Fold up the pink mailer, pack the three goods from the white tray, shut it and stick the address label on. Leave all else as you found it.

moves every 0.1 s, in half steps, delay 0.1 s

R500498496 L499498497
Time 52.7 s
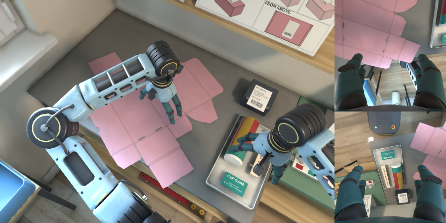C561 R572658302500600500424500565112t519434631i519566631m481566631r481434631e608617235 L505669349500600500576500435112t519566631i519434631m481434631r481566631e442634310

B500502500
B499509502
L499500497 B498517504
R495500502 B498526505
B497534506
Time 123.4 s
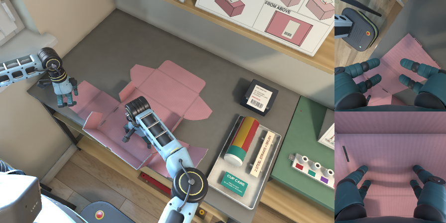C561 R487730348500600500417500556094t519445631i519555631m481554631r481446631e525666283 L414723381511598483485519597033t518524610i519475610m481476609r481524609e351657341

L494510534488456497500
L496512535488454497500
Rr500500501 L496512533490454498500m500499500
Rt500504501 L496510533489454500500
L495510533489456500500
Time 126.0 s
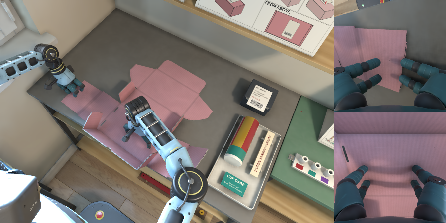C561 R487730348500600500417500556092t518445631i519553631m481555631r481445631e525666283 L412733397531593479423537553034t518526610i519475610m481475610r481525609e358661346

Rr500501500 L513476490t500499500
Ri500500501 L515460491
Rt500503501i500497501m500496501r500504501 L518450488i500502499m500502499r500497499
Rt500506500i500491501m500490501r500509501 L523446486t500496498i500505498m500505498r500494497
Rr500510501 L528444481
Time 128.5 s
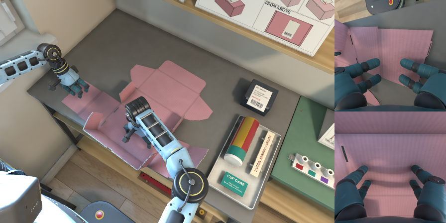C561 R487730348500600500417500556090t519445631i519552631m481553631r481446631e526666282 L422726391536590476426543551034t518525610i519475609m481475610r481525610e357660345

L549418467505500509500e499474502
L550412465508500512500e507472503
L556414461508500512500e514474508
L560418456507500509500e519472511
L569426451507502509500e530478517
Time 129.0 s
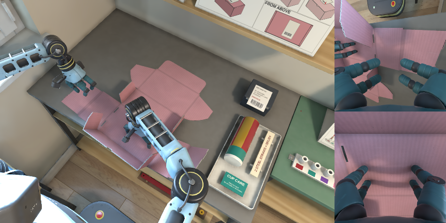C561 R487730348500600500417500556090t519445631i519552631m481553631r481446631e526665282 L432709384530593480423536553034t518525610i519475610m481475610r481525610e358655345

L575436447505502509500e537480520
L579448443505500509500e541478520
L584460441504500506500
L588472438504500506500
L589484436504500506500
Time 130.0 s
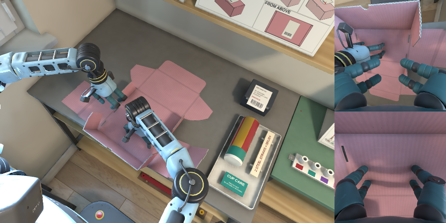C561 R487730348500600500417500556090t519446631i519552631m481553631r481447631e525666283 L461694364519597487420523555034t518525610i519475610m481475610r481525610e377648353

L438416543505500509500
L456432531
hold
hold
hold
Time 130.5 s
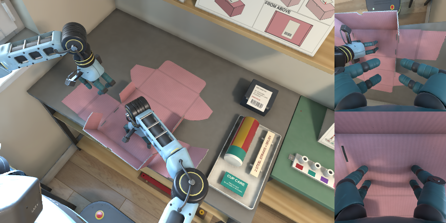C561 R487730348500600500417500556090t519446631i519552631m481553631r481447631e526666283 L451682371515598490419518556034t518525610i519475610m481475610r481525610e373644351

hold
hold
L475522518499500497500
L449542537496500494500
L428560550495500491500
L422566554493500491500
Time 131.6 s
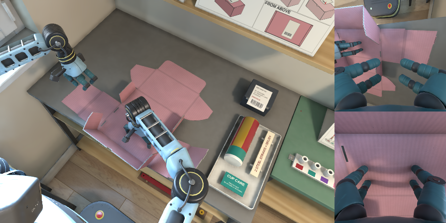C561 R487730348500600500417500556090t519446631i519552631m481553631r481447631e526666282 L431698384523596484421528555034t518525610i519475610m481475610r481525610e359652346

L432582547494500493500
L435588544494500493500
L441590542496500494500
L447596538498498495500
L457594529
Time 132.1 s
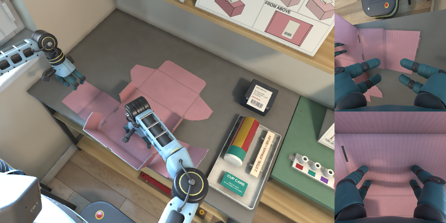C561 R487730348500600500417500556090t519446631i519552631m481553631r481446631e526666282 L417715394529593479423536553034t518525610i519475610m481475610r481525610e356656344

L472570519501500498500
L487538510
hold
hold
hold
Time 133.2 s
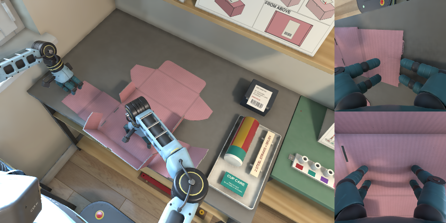C561 R487730348500600500417500556090t519446631i519552631m481553631r481446631e526666282 L412731398531593479424537553034t518525610i519475610m481475610r481525610e358660345

L512512492
L516504489
L516500487
hold
L513502490498500499500
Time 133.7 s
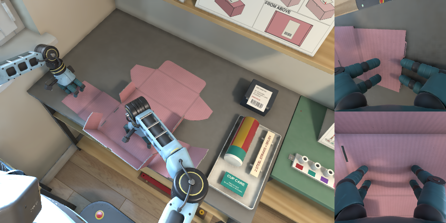C561 R487730348500600500417500556090t519445631i519552631m481553631r481446631e526666282 L413733397530593479424537553034t518525609i519475610m481475610r481525609e358661346

hold
hold
L509498493
L509492493
L509486493t500499499
L509480495t500498499
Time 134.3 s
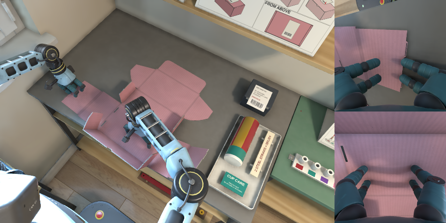C561 R487730348500600500417500556090t519445631i519551631m481553631r481446631e526666282 L413733397530593479424537553035t519526611i519475610m481475610r481526611e358661346

L509476493r500498498
L512472492t500497498r500497498
L513470490
L516468489r500497498
L518464488t500497498
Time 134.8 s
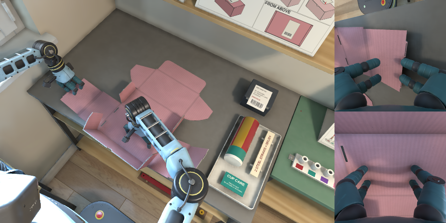C561 R487730348500600500417500556090t519445631i519551631m481553631r481446631e526666282 L413727396530593479424537553035t519526610i519475610m481475610r481526610e357660345

L521464487r500497498
L518474488
hold
hold
hold
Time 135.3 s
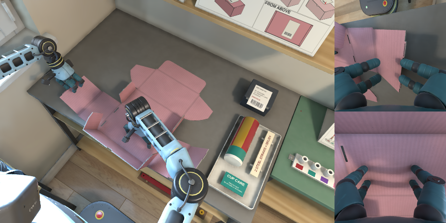C561 R487730348500600500417500556090t519445631i519551631m481553631r481446631e526666282 L415722395530593479424537553034t519525609i519475610m481475610r481524609e356658344

hold
L521484487
L531466479r500499500
L544456469
L552456466r500499501
L556462461t500499501
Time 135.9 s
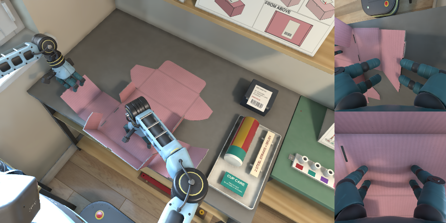C561 R487730348500600500417500556090t519445631i519551631m481553631r481446631e526666282 L418717393530593479424537553033t519524608i519475610m481475610r481524608e356657344

Re495508502 L555468463r500500502e506488502
L531462479494500493500t500500502r500501502
L500458500490500487500t500501503
L461482529490500487500t500502502
L434518546t500501500r500501500
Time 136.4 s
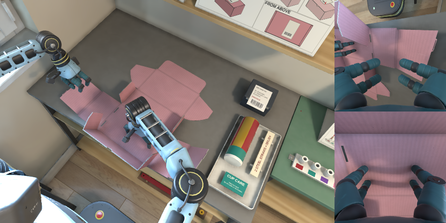C561 R487730348500600500417500556090t519446631i519552631m481553631r481446631e525666282 L426708388532592478424539552033t519524610i519475610m481475610r481524609e356655344

L432562547
L444592539
L466612522
L490616509
L519584486
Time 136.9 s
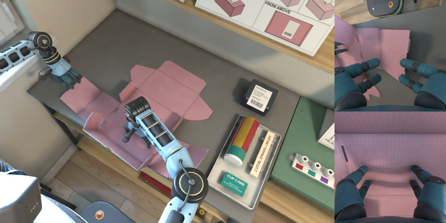C561 R487730348500600500417500556090t519446631i519552631m481553631r481446631e526666282 L414719396536590474426544551033t519525610i519475610m481475610r481525609e357658345

L545540467
L560494456
L569464451
L567442455502502501500
L565432456503502503500
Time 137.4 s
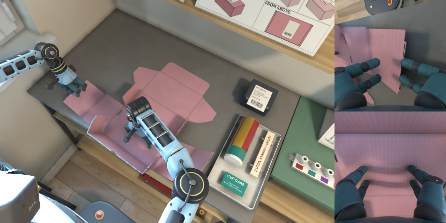C561 R487730348499600500417499556083t519444631i519543631m481553631r481443631e527666282 L419726393536590476426543551034t519525610i519475610m481475610r481525610e357660345

Re489504506 L563424455505500509500e503474503
L553414462508500512500
L554414460508500512500
L559418458507500509500
L566426452505500509500
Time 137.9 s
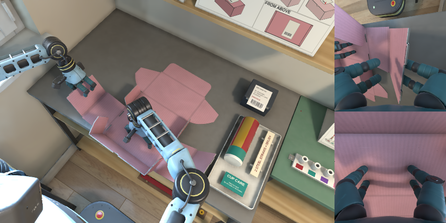C561 R487730348499600500417499556083t518445631i519544631m481554631r481443631e526665282 L431711384530593480423536553034t519525610i519475610m481475610r481525609e358655345

L572434448505500509500
L579446443505500509500
L584458441506500507500
L588472438504502506500
L589486436504502506500e564480523
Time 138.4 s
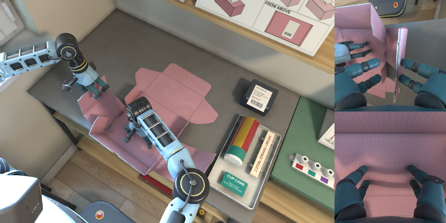C561 R487730348499600500417499556083t518445631i519544631m481554631r481443631e526665282 L446697374524596484421529554034t519525610i519475610m481475610r481525609e365651349

L585498439502500505500e569478521
L572502448502500505500e558486516
L525484482504500506500e530484506
L475458518506500507500
L443428541506500507500t500501500
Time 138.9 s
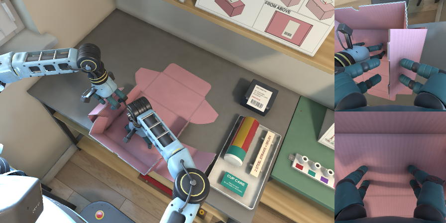C561 R487730348499600500417499556083t518445631i519544631m481554631r481443631e526665282 L462695363519597486420523555034t519525609i519475610m481475610r481525609e377647353

L437416545506500507500
L455432533504500506500
L475462518
hold
hold
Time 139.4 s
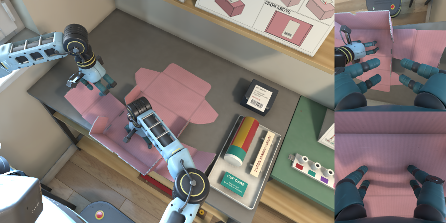C561 R487730348499600500417499556083t518445631i519544631m481554631r481443631e526665282 L452682370515598490419518556034t519525609i519475610m481475610r481525609e373643351

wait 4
L499502502
hold
hold
L520518519503500503500t500495500i500505500m500504500r500495500
L541536535506500507500
L559550550508500512500m500504500r500495500
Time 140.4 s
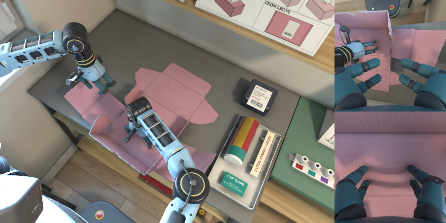C561 R487730348499600500417499556083t518445631i519544631m481554631r481443631e526665282 L452682371514599490419517556033t519524609i519475610m481475610r481524609e374643352

L567556553510500513500t500496500i500505500m500505500r500495500
L568556553510500513500t500497498i500504498m500505498r500496498
L568556553510500511500t500497500i500503500m500503500r500498500
L568556553510500511500t500497499i500505498m500504498r500496498
L567558553511500509500t500500501i500500501m500500501r500500501
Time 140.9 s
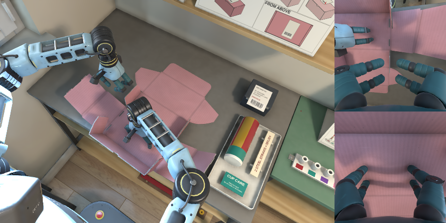C561 R487730348499600500417499556083t518445631i519544631m481554631r481443631e526665282 L465693382505600495418507557019t518518608i519482609m481482609r481518608e392644355

L556566552510500507500
L546574550m500499501r500501501
L539580552i500499500
L534578547
L522558534
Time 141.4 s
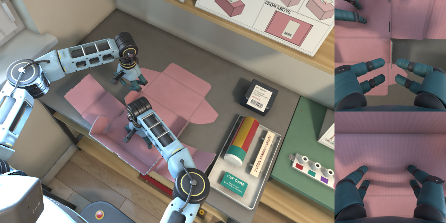C561 R487730348499600500417499556083t518445631i519544631m481554631r481443631e526665282 L476706392500600499418500557019t519518609i519483609m481482609r481517609e410650354

L512532518
hold
L501504503
hold
L499502502500500500500
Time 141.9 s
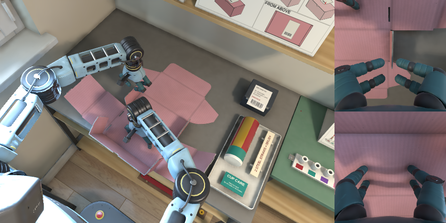C561 R487730348499600500417499556083t518445631i519544631m481554631r481443631e526665282 L479714397500600500418500557019t519518609i519482609m481482609r481517609e416654353

hold
hold
hold
L499518502
L500536500
L500550500
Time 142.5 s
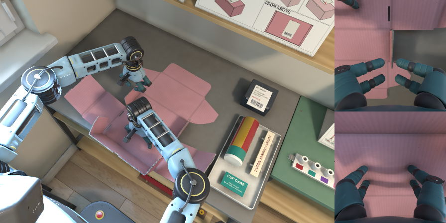C561 R487730348499600500417499556083t518445631i519544631m481554631r481443631e526665282 L479714397500600500418500557019t519518609i519482609m481482609r481517609e417654353

L500554500
L500554500
L500554500
L498538499
hold
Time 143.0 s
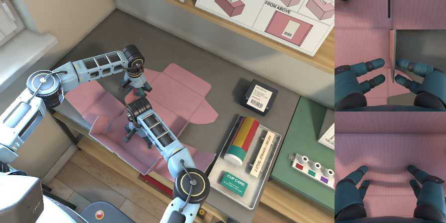C561 R487730348499600500417499556083t518445631i519544631m481554631r481443631e526665282 L479725397500600500418500557019t519518609i519482609m481482609r481517609e418659352

L497508501
Lt500495500i500505500m500505500r500495500
hold
Lt500495500i500505500m500505500r500495500
L500500500t500495500i500505500m500505500r500495500
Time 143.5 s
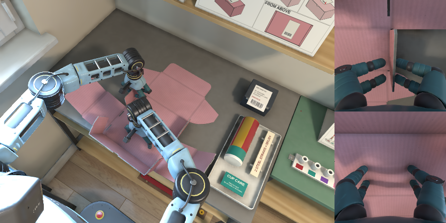C561 R487730348499600500417499556083t518445631i519544631m481554631r481443631e526665282 L479728397500600500418500557013t519514609i519485609m481485609r481514609e418660352

Lt500495500i500505500m500505500r500495500
Lt500495500i500505500m500505500r500495500
Lt500495500i500505500m500505500r500495500
Lt500499500i500505500m500505500r500497500
Lt500498498i500502498m500503498r500498498
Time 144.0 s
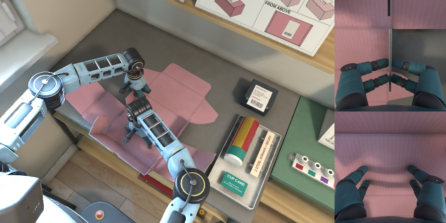C561 R487730348499600500417499556083t518445631i519544631m481554631r481443631e526665282 L479727397500600500418500557000t519507610i519492610m481492610r481508610e418660352

Lt500497496i500505495m500505495r500495495
Lt500494495i500507493m500507493r500492493
Lt500495496
Li500506495
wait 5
L498498499
hold
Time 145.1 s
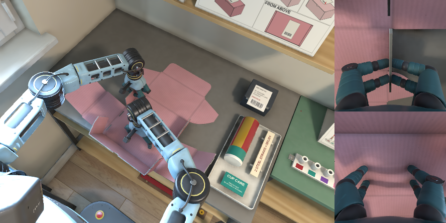C561 R487730348499600500417499556083t518445631i519544631m481554631r481443631e526665282 L479728397500600500418500557000t519507609i519493608m481493609r481507608e418660352

hold
hold
L491484490
L484470478t500497497i500505496m500505496r500494496
L474462465r500495496
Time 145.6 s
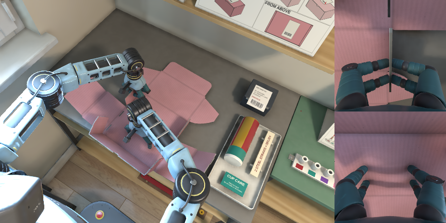C561 R487730348499600500417499556083t519445631i519544631m481554631r481443631e526665282 L479726396500600501418500557000t519507609i519493609m481493608r481507608e417660353

L468464458r500495497
L464470452t500497498m500504498
L464476447r500495498e441478510
L463486445e447478507
L462496442r500496498e446486505
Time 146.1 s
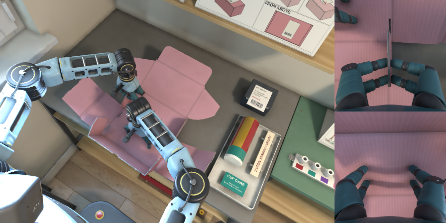C561 R487730348499600500417499556085t519445631i519546631m481554631r481444631e526665282 L473719388501600502417500556000t519506608i519492610m481493608r481507608e405655356

L462506442t500498499e453492504
L461516444m500503499e455500503
L464526447i500507494r500496499
L466534448
L469542452m500502500r500496500
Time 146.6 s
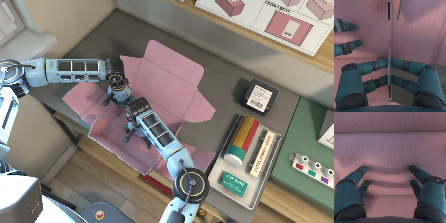C561 R487730348499600500417499556085t519445631i519547631m481554631r481444631e526665282 L466720378501600502417500556000t519507608i519492609m481494607r481508607e394652356

L473546458
L480538470
hold
hold
Li500506494
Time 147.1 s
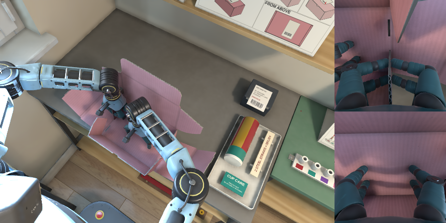C561 R487730348499600500417499556085t519445631i519547631m481554631r481444631e526665282 L461725371501600501417500556000t519507609i519492609m481494607r481508607e388654356

hold
hold
R513492490 Lt500495496i500510491m500506497r500492497
R524464480501500498500 Lt500492493i500514487m500510493r500487492
R534438471501498498500 Li500514486m500511493
R534416467500496500500t500503500i500494500m500495500r500505500
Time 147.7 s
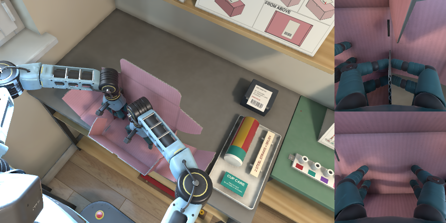C561 R489728346500600500417500556090t519446631i519552631m481554631r481446632e528665281 L461726372501600501418500557000t519506607i519493607m481494607r481507607e388654356

R530410465t500510501i500482500m500484501r500516501
R525406467t500510500i500490500m500490500r500508500
R528410466t500511500i500489500m500489500r500509500
R534418462t500510500i500489500m500490500r500508499
R548438453t500511500i500489500m500489500r500509499
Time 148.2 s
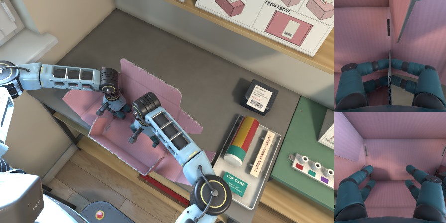C561 R495710340500600501416499554065t519459631i519539631m481541632r481458632e537656276 L461726371501600501418500557000t519506607i519493607m481494607r481507607e388654356

R565458445t500511499i500488499m500489499r500510499
R576472439t500511499i500495499m500490499r500512499
R576478441t500505500i500495500m500495500r500506500
R554484456t500504500m500495500r500505500
Rt500503499i500495499m500495499r500504499
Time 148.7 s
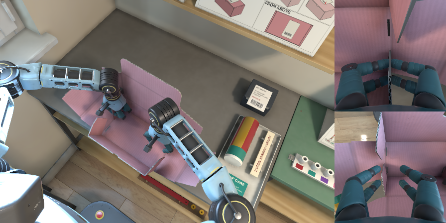C561 R508702329499600501416499554038t519473631i519527631m481528631r481471631e547653265 L461726371501600501418500557000t519506607i519493607m481494607r481507607e388654356

R511496490t500511497i500485496m500484496r500516496 L499508497
Rt500503499i500495499m500496499r500504499
Rt500498501i500503501m500503501r500499501
hold
hold
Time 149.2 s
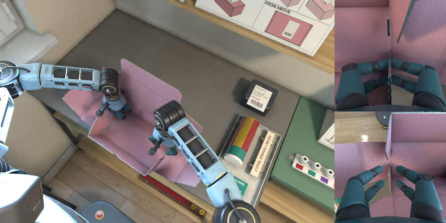C561 R511701327500600500416500554028t519477630i519521630m481522630r481477630e550652262 L461726371501600501418500557000t519506607i519493607m481494607r481507607e388654356

hold
R502500501
hold
R500502500
hold
hold
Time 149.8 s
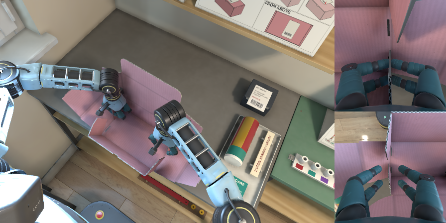C561 R511701327500600500416500554034t519475631i519525631m481525631r481475631e550652262 L461726371501600501418500557000t519506607i519493607m481494607r481507607e388654356

R500500500
hold
R501516498
R500546496
R500570496
R500580496
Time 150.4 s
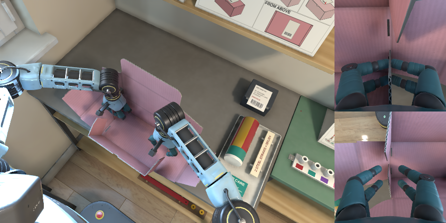C561 R511706327500600500416500554034t519475631i519525631m481525631r481475631e550653262 L461726371501600501418500557000t519506607i519493607m481494607r481507607e388654356

R499576497
R499574497
R501558498
R501536498
hold
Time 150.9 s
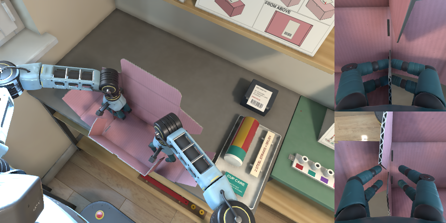C561 R511720327500600499416500554034t519475631i519525631m481525631r481475631e550660262 L461726371501600501418500557000t519506607i519493607m481494607r481507607e388654356

hold
Rt500504500i500495500m500495500r500505500
hold
Rt500504500i500495500m500495500r500505500
Rt500504500i500495500m500495500r500505500
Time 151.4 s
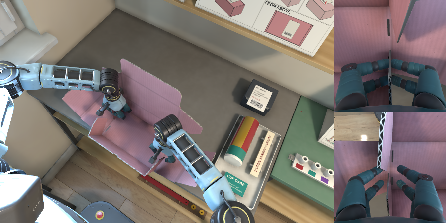C561 R511721327500600500416500554027t519478631i519521631m481521631r481479631e550661261 L461726371501600501418500557000t519506607i519493607m481494607r481507607e388654356

Rt500504500i500495500m500495500r500505500
Rt500504500i500495500m500495500r500505500
Rt500504500i500495500m500495500r500505500
Rt500504500i500495500m500495500r500505500
Rt500504500i500495500m500495500r500505500
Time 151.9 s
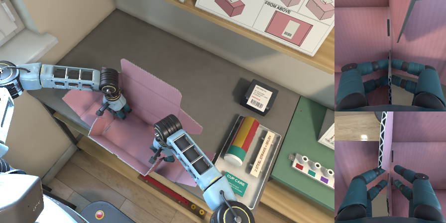C561 R511721327500600500416500554015t519484631i519514631m481515631r481485631e550661261 L461726371501600501418500557000t519506607i519493607m481494607r481507607e388654356

Rt500504500i500495500m500495500r500505500
Rt500505500i500495500m500495500r500505500
Rt500505500i500495500m500495500r500505500
Rt500505500i500495500m500495500r500505500
Rt500505500i500496500m500498500r500501500
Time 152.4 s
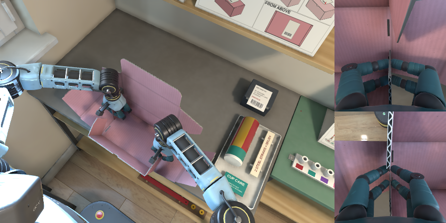C561 R511721327500600500416500554001t519490631i519508631m481508631r481491631e550661261 L461726371501600501418500557000t519506607i519493607m481494607r481507607e388654356

Rt500503498i500495497m500494497r500506497
Rt500506497i500489494m500488494r500512494
Rt500509495i500483491m500483491r500517491 Li500514486r500488494
Ri500485492m500484492
Rm500485492
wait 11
L501500498500500500500
hold
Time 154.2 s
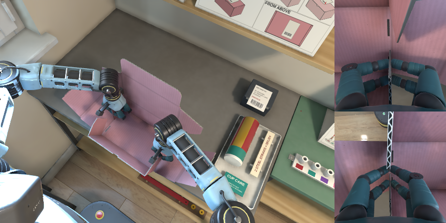C561 R511721327500600500416500554000t519492630i519506631m481506631r481493631e550661261 L461726371501600501418500557000t519506607i519493607m481494607r481507607e388654356

hold
hold
L499498497500500500500
hold
hold
L501500498
